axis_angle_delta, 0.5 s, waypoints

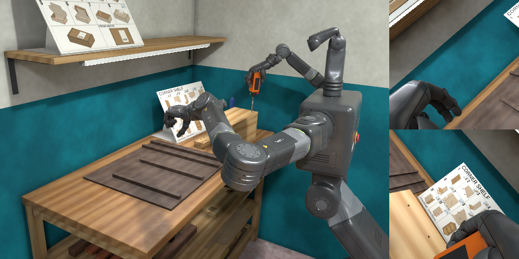R 447 -412 327, 11 0 -99, 93 35 10, 33, tips -6 21 121, 21 65 124, 6 74 125, -12 69 122, -28 68 109. L 494 272 273, 41 -11 -90, -87 23 -43, 38, tips 15 -20 124, 24 -73 125, 6 -73 125, -10 -40 66, -21 -39 60. Base. Camera -141 1244 689, 46 -82 -34, -86 -50 3

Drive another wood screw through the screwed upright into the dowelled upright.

right position: 0.1 0.1 -2.1; rotation: 0.22 0.95 -0.20 1.4; gripper: 1.9; thumb: 2.1 2.7 -0.5; index: -0.1 -0.9 -0.3; middle: -0.3 -1.0 -0.3; ring: -0.1 -0.5 -0.1; little: 0.0 0.0 0.0
left position: 0.1 0.0 0.0; rotation: 0.27 0.96 0.00 0.2; gripper: 3.8; thumb: 0.0 0.0 0.0; index: 0.0 0.0 0.0; ring: 0.0 0.0 0.1; little: 0.1 0.0 0.0
base: 0.0 0.0 0.0
